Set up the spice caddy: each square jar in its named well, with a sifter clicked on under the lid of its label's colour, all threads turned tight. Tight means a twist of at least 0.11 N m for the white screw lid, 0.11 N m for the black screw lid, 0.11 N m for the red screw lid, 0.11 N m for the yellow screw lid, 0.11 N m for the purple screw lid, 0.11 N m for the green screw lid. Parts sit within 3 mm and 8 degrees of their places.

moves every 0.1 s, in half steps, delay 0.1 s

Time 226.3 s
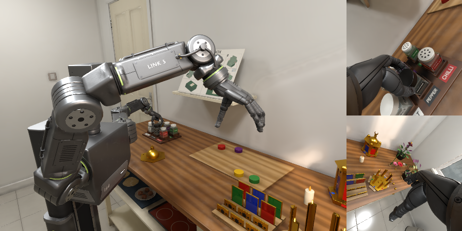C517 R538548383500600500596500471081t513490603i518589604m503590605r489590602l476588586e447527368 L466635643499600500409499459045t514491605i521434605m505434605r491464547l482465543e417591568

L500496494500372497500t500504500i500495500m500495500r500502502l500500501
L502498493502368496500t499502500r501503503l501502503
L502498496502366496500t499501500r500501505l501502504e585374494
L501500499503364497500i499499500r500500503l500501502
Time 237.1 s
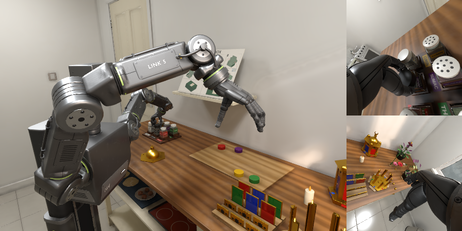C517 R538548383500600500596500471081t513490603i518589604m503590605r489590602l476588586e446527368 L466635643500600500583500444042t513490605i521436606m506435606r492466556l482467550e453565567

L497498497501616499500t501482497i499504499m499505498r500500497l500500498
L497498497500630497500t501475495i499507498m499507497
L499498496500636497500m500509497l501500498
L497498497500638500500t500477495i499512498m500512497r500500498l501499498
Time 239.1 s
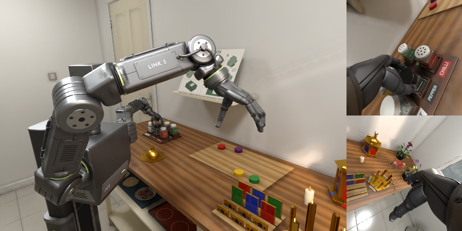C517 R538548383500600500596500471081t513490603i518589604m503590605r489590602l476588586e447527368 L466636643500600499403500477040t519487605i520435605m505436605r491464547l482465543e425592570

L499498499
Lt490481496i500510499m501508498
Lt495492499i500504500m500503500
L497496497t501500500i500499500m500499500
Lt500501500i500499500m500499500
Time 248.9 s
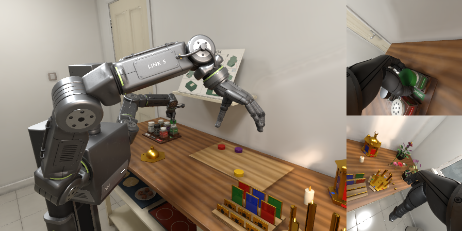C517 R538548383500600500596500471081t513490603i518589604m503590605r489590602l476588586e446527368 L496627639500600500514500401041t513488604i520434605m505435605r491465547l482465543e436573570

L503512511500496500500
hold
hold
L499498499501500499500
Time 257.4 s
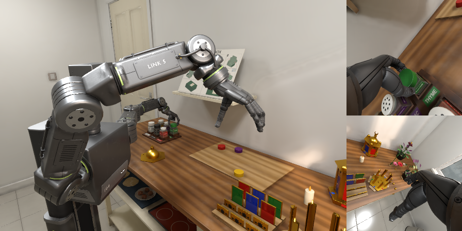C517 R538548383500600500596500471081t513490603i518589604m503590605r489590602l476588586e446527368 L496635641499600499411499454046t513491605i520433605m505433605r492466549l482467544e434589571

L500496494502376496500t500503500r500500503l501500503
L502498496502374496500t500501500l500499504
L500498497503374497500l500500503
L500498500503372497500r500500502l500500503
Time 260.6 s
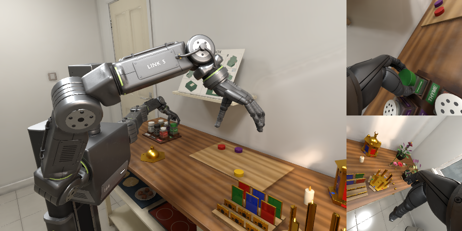C517 R538548383500600500596500471081t513490603i518589604m503590605r489590602l476588586e447527368 L497635641500600499401500483041t514488604i520436606m505435605r491465548l482465543e446592572

L497498497500486500500t500496500i500502500m500502500
L496498498500464500500t500501500i500499500m500499500r500501500
L497498497501440499500i500498500m500499500r500501501
L497498497501412499500t500501500i500498500m500498500
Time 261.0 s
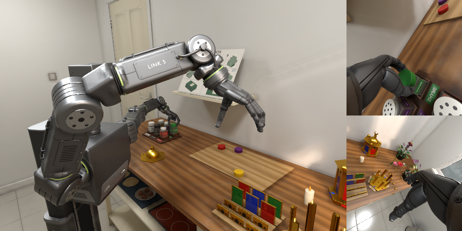C517 R538548383500600500596500471081t513490603i518589604m503590605r489590602l476588586e447527368 L497635641500600499403499476043t513490605i520435606m505434606r491465547l482465543e442592572

L497498497501392499500t500502500i500497500m500497500
L499498496500380497500t500505500i500494500m500495500l500500501
L500498494502376496500t500504500r500500502l500500502
L502498496502374496500t500502500r500501505l500501502
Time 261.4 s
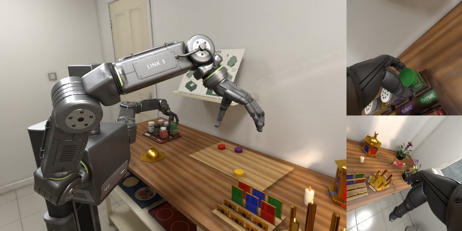C517 R538548383500600500596500471081t513490603i518589604m503590605r489590602l476588586e447527368 L496635641499600500431499428049t513492605i520431606m505431606r491465548l482465543e430583570

L500498497503372497500l501502503
L500498500501372499500t499499500r500500502l501502503
L499498499501378499500r500500502
L499498499501412499500
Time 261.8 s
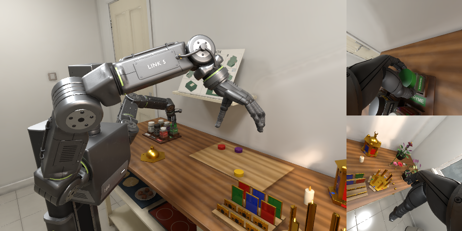C517 R538548383500600500596500471081t513490603i518589604m503590605r489590602l476588586e447527368 L496635641500600500495500400054t513494605i520428606m505428606r492466553l482467547e439572570

L497500497501450499500r500500502l500500501
Ll500500501
Lr500500501l500500501
Ll500500501
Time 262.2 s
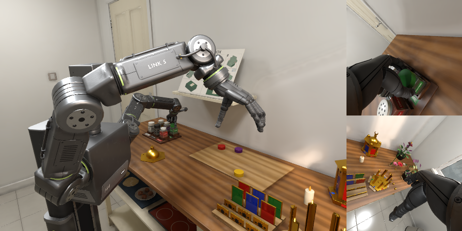C517 R538548383500600500596500471081t513490603i518589604m503590605r489590602l476588586e446527368 L497635641501600501533500406053t512494605i520428606m505428606r492466555l482468548e447574570

hold
L499498499500502500500t500495500i500505500m500506500
L497496500500508500500t500489500i500511500m500512500
L497496500500522500500t500488500i500511500m500512500
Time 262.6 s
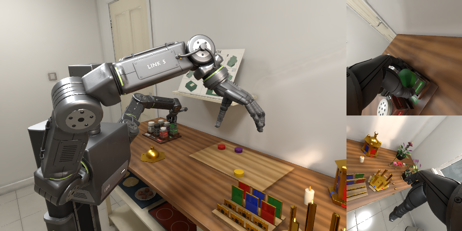C517 R538548383500600500596500471081t513490603i518589604m503590605r489590602l476588586e446527368 L497635641501600501534500406051t512493605i520429606m505429606r492466555l482468549e447574570

L496496498500544500500t500497500i500512500m500500499
L497498497500570500500i499501499m500502498
L497498497500596500500t500491499i499501499m500505498r500500499l500499499
L497498497500616500500t501486498i499503499m500507499r500500497l501500498
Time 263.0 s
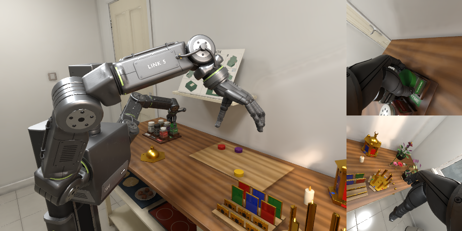C517 R538548383500600500596500471081t513490603i518589604m503590605r489590602l476588586e446527368 L497635641500600500513500401042t513490605i521437606m505434605r492466555l482468549e442573570

L496498498499624499500i499505499l501499498
L496498501500628497500t500487498i499507499m500508498l501499498
L497498500500628497500r500500498l500500498
L499496501502626496500r500500498l500500498
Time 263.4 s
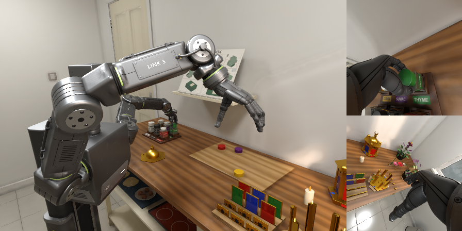C517 R538548383500600500596500471081t513490603i518589604m503590605r489590602l476588586e447527368 L496635641499600499448499414041t513488605i520435605m505434605r492466553l483467547e432577570

L500498500502618496500i500506499r500500498l500500498
L501498499502606496500
L500498497501574499500t499487498m500507499r500500498l500499498
L500498494501542499500
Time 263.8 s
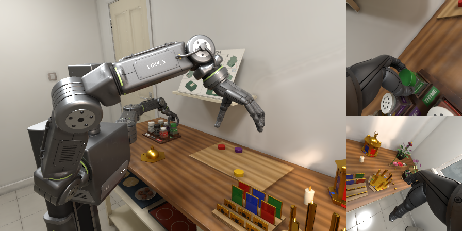C517 R538548383500600500596500471081t513490603i518589604m503590605r489590602l476588586e447527368 L496635642500600499406500465041t513489605i520436605m506435605r492466550l482467545e438591572

hold
Lr500499499l500499499
hold
hold
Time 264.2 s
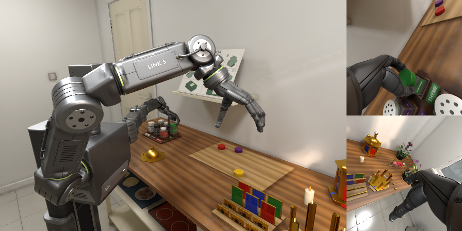C517 R538548383500600500596500471081t513490603i518589604m503590605r489590602l476588586e446527368 L496635641501600500401501483041t513489604i520436605m506435606r492466549l482466543e445592572

L499498499500494500500t499493500i500503500m500503500
L499498499500486500500t501500500i500500501m500501500r500501500
L496498498500464500500t500501500i500499500m500499500
L496498498500438500500t500501500i500498500m500498500
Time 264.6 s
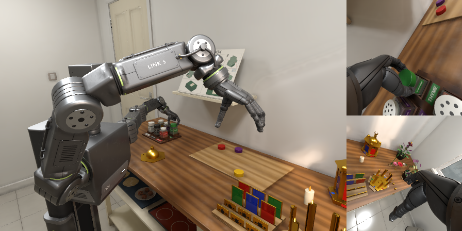C517 R538548383500600500596500471081t513490603i518589604m503590605r489590602l476588586e447527368 L497635641500600500402500480042t513490605i521436606m506435606r492466548l482465543e444592572

L494498497500410500500t500501500i500497500m500497500
L496498496501392499500t500502500i500497500m500497500
L499496496500380497500t500504500i500494500m500495500r500500502l500501503
L500496494502376496500t500502500i499495500r500499504
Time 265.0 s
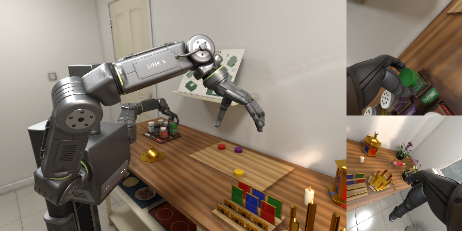C517 R538548383500600500596500471081t513490603i518589604m503590605r489590602l476588586e447527368 L496635642499600500420499440047t513492605i521433606m506432606r492467548l482465543e431586571

L502498496502374496500l500502505
L500500497503374497500r500501503l500500503
L500500500501374499500r500501503l500500502
L500500500501378499500r500500502l500500501
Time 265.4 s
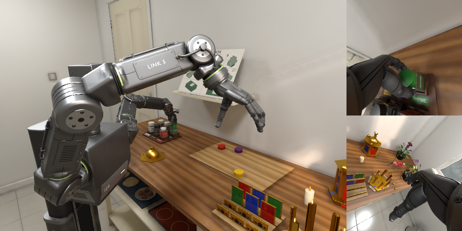C517 R538548383500600500596500471081t513490603i518589604m503590605r489590602l476588586e447527368 L496635641500600499478499402053t513494605i520428606m506428606r492466552l482467548e436572569

L497498500501412499500r500499502l501501502
L497498497501450499500
L494498497
L496498496500494500500
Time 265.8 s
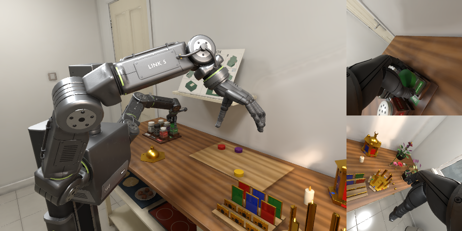C517 R538548383500600500596500471081t513490603i518589604m503590605r489590602l476588586e446527368 L497635641501600501532500405054t513494605i520428606m506428606r492466555l482467550e447573570

L496498498
hold
hold
L499498499500506500500t500495500i500504500m500506500
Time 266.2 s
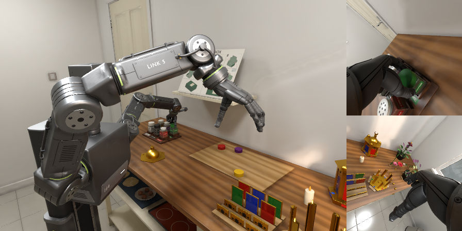C517 R538548383500600500596500471081t513490603i518589604m503590605r489590602l476588586e446527368 L496635641500600501534500406054t513494605i520428606m506428606r492466555l482467550e448573570

L499498499500514500500t500489500i500510500m500512500
L497498500500536500500t500488500i500511500m500513500
L497498500500560500500t499497500i500512500m500504500
L499498499500590500500t500496499i500501499m500503498
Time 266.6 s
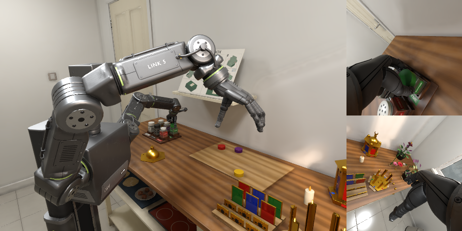C517 R538548383500600500596500471081t513490603i518589604m503590605r489590602l476588586e446527368 L497635641500600501527501404042t513489605i520435606m506434607r492466555l482467550e446573570

L497500497499614499500t500487498i499504499m499507497r500500498l500500499
L497500497499626499500t501478496i499507498m499510497l500500498
L499498499500624497500t500477495i499509498m500513496r500500497
L500498500503606497500i499512498l501500498
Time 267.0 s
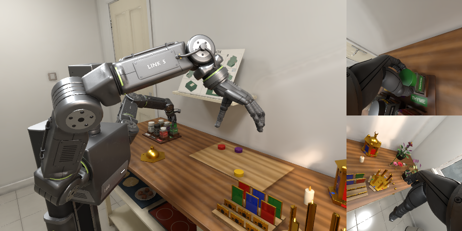C517 R538548383500600500596500471081t513490603i518589604m503590605r489590602l476588586e447527368 L496635641500600499470499405040t515488604i520435606m504435605r492466554l482467549e435573569

L500498500503588497500m501512497r500500498l501500498
L499498499501574499500t500478496r499500498
L499498499501568499500r499500498l500500498
L499498499501566499500
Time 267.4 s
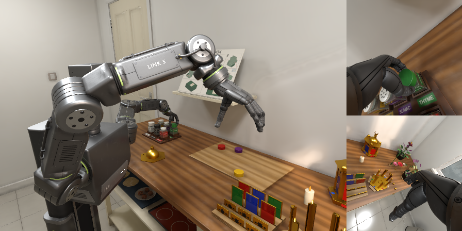C517 R538548383500600500596500471081t513490603i518589604m503590605r489590602l476588586e447527368 L497635641501600499425500434040t514489604i521437605m504437605r492466551l483467546e430584571

L499498499501564499500t498477495i498510498m501510497r500500498l500500498
L499498499501564501500
L499498499501562501500t495477495m501509498r500499498l500499499
L499498499500546500500
